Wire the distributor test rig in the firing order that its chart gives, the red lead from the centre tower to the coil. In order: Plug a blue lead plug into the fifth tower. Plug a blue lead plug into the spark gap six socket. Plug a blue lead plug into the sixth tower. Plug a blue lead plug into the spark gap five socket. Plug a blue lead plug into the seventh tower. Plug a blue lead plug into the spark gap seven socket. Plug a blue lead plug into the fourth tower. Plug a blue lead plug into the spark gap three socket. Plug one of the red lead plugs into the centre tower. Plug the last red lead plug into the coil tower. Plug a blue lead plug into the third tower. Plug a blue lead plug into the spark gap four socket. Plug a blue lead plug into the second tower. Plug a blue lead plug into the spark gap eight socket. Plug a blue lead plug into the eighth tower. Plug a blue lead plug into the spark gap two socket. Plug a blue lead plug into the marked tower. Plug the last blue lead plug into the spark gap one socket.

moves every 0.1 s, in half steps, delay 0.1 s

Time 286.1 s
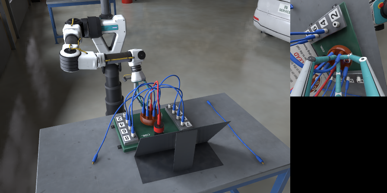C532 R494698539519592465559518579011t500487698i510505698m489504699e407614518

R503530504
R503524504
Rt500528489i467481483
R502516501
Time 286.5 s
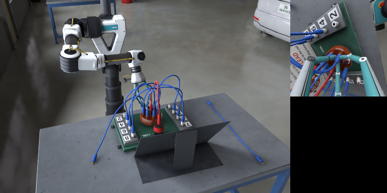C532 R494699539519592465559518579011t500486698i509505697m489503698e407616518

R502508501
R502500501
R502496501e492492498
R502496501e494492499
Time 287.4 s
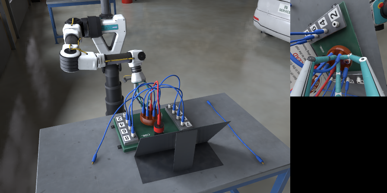C532 R494699539518592466559517579011t500487698i510506698m489504699e407614518

Rt500501500i500500501m501500500
Rt500499500i501501500m499501500
Rt500499500i501501500m499501500
Rt500498499i501501499m499501499
Rt500498500i502501500m498501500
Rt500498500i502501500
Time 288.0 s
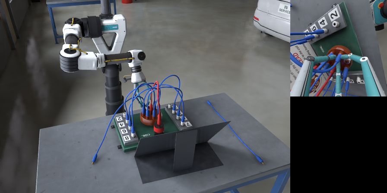C532 R494698539519592466559517579017t500484698i512508698m487506699e406614518

Rt500499500
Rt500499500i502501500m497502500
Rt500499501i503501501m497503500
R501494507t500498501
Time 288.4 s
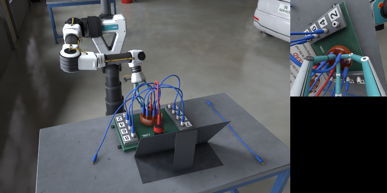C532 R494698539519592466559517579023t500482698i515509699m484508699e406614518

R496488516t500498501
R487476529
R477464544
R460456546t500494500i505503500m495503500
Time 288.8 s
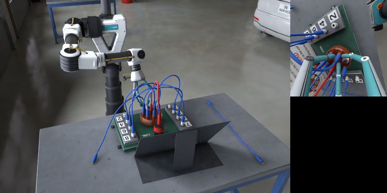C532 R493696541519592466559517579026t500480699i516509699m483510699e407614518

R438452535e461470493
R416454510i504503500e422462488
R394460482
R383468461
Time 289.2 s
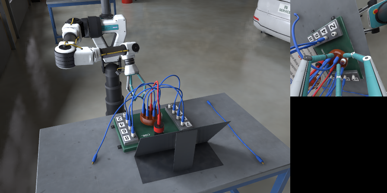C532 R482689546519592466559517579038t500475699i521513699m478512699e402610517

R379476447
R382486437499500502500e329480520
R386496428497500505500e339480530
R393506421494498508500e357482540
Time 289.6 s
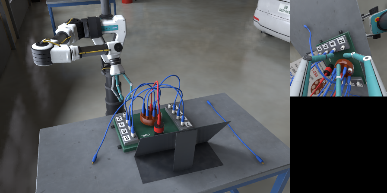C532 R460686535519592465559518579038t500475699i522513700m478512699e370604518

R398516414488498514500e378486537
R408522408484496517500e403490537
R416526401481496519500
R426530395478496520500
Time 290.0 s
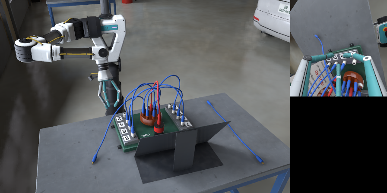C532 R444689519512590459555528578038t500475699i522513700m478512699e353603524

R436534389477496522500
R443536386477496522500e475506514
R449538382479496523500e487502507
R455538379479496523500
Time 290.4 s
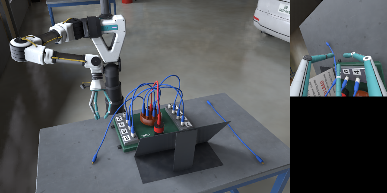C532 R434694502504586450550542576038t500474699i522513700m478512699e348603526

R463540378479498523500
R466542380479498523500
R467542383479498523500e524516488
R472540404481496519500
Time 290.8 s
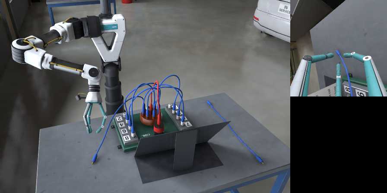C532 R426702479493579439542558570038t500474699i522513700m478512699e351606525

R483534434484496517500
R493530474490498510500
R507526513
R510520532496500503500
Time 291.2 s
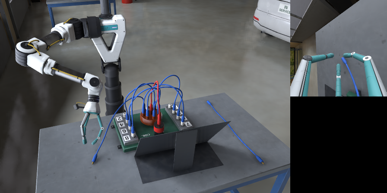C532 R423707470488574434536565567038t500474699i522513700m478512699e355608523

R512514538
R509506530
R507502517
hold
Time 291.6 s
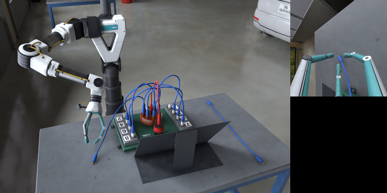C532 R425709475488574433536566566038t500474699i522513700m478512699e356610523

hold
hold
R505504491503502499500
R509514478
R516528457506504497500e519512494
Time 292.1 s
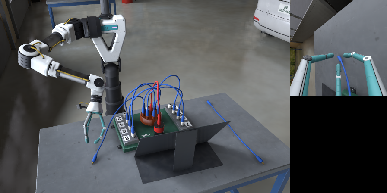C532 R425710475488574434536565567038t500474699i522513700m478512699e357611523

R522542441509504496500e530516491
R527550437512506495500
R525556448511504497500t500502500i498498500m502499500
R522556471i496497499m503498499
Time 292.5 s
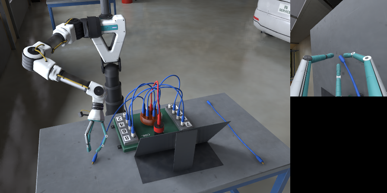C532 R428717465487578438539561569038t500475699i522513700m478512699e361613521

R516552495t500507498i491494497m509495497
R512538507501500498500t500500501i499500500m501500500
R508524511t500504499i495497499m505498499
Rt500498501i504503502m497502502
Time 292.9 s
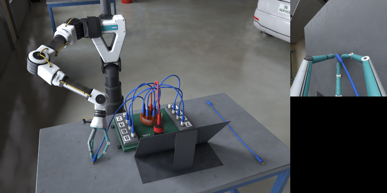C532 R431725464488579440540559570028t500478699i516509698m483510698e366619520

R502504505
hold
Rt500502500i498499500m501499500
Rt500504500i496498500m504498500
Rt500504500m504498500
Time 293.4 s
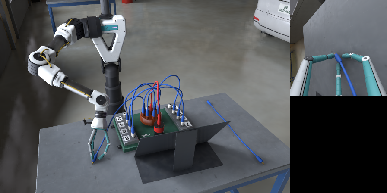C532 R431727464488579440541559570028t500479699i516509699m482510699e366620520

Rt500504500i497498500m504498500
Rt500504500i497498500m504498500
Rt500504500i497498500m504498500
Rt500498500i497498500m504498500
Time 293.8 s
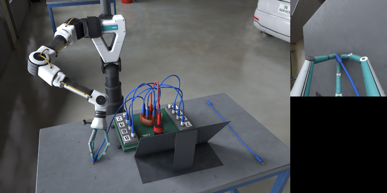C532 R431727464488579440541559570018t500484699i513507699m487508699e366620520

Rt500502499i497499499m503498499
Rt500508497i491495496m508495496
Rt500514496i485492494m515491494
R501496503t500513496i484491493m517491493
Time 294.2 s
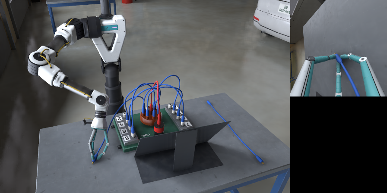C532 R431727464488579440541559570015t500484699i511506699m488507699e366620520

R501486503
R501474503i484491493
R502454501
R501444503e487466500
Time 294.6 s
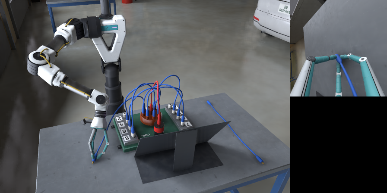C532 R431724464488579440541559570013t500486698i510506698m489506699e365618520

R503454504
hold
R503490504
hold
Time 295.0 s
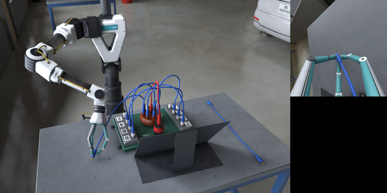C532 R431718464488579440541559570013t500486698i510506698m489506699e364615520

hold
R506492510502502496500i484492493
R509488521503506490500
R514480537506514480500
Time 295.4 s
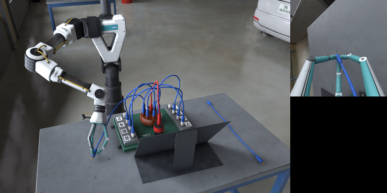C532 R432717465489580441542557570013t500486698i510506698m489506699e364614520

R519474553510518473500
R524470565512522468500
R528466571513524466500
R529466574516528465500
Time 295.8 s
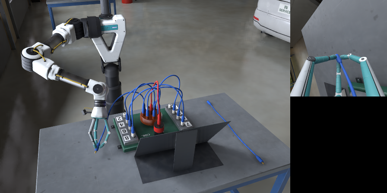C532 R435714473495584446556547568013t500486698i510506698m489506699e360614522

R530466575517528464500i484493494m517493493e467502514
R530466575519528465500e467502514
R530466575518528466500e466498514
R530466575520528467500
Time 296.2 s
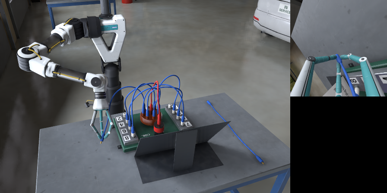C532 R440709486504589454574528561013t500486698i510506698m490507699e354615524

R530466575521530468500
R530466575521530468500
R530466575523530469500
R530466575523528469500
